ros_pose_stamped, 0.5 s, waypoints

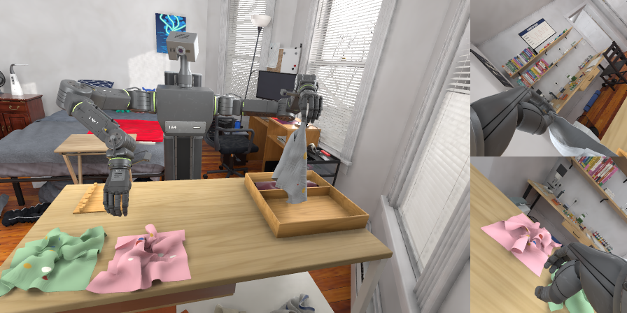R 628 -207 72, 7 0 -100, 100 0 7, 32, tips 13 17 105, 18 62 105, 3 62 105, -11 62 103, -23 64 92. L 628 335 353, 50 -18 -85, -79 30 -53, 0, tips 15 -43 101, 19 -51 107, 3 -41 103, -11 -39 102, -23 -41 92. Base. Camera 1273 -71 499, -89 26 -37, 25 96 8
right_pose: {position: {x: 0.6285, y: -0.2070, z: 0.0721}, orientation: {x: 0.706, y: 0.708, z: 0.024, w: 0.023}}
right_gripper: {position: 0.0325}
right_thumb: {thumb_x: 0.0127, thumb_y: 0.0168, thumb_z: 0.1046}
right_index: {index_x: 0.0179, index_y: 0.0620, index_z: 0.1054}
right_middle: {middle_x: 0.0032, middle_y: 0.0618, middle_z: 0.1052}
right_ring: {ring_x: -0.0107, ring_y: 0.0618, ring_z: 0.1026}
right_little: {little_x: -0.0234, little_y: 0.0635, little_z: 0.0917}
left_pose: {position: {x: 0.6278, y: 0.3350, z: 0.3532}, orientation: {x: -0.547, y: 0.790, z: -0.226, w: 0.160}}
left_gripper: {position: 0.0000}
left_thumb: {thumb_x: 0.0153, thumb_y: -0.0429, thumb_z: 0.1007}
left_index: {index_x: 0.0192, index_y: -0.0506, index_z: 0.1065}
left_middle: {middle_x: 0.0029, middle_y: -0.0408, middle_z: 0.1032}
left_ring: {ring_x: -0.0108, ring_y: -0.0393, ring_z: 0.1025}
left_little: {little_x: -0.0227, little_y: -0.0409, little_z: 0.0916}
base: {forward: 0.0000, left: 0.0000, turn_left: 0.000}

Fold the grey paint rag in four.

right_pose: {position: {x: 0.6288, y: -0.2071, z: 0.0718}, orientation: {x: 0.706, y: 0.708, z: 0.024, w: 0.023}}
right_thumb: {thumb_x: 0.0128, thumb_y: 0.0174, thumb_z: 0.1045}
right_index: {index_x: 0.0179, index_y: 0.0621, index_z: 0.1054}
right_middle: {middle_x: 0.0032, middle_y: 0.0621, middle_z: 0.1053}
right_ring: {ring_x: -0.0106, ring_y: 0.0619, ring_z: 0.1026}
right_little: {little_x: -0.0234, little_y: 0.0637, little_z: 0.0917}
left_pose: {position: {x: 0.6275, y: 0.2422, z: 0.3918}, orientation: {x: -0.494, y: 0.813, z: -0.262, w: 0.160}}
left_thumb: {thumb_x: 0.0185, thumb_y: -0.0697, thumb_z: 0.0816}
left_index: {index_x: 0.0155, index_y: -0.0236, index_z: 0.0931}
left_middle: {middle_x: 0.0043, middle_y: -0.0348, middle_z: 0.0997}
left_ring: {ring_x: -0.0108, ring_y: -0.0392, ring_z: 0.1024}
left_little: {little_x: -0.0228, little_y: -0.0409, little_z: 0.0916}
base: {forward: -0.0001, left: 0.0000, turn_left: 0.000}
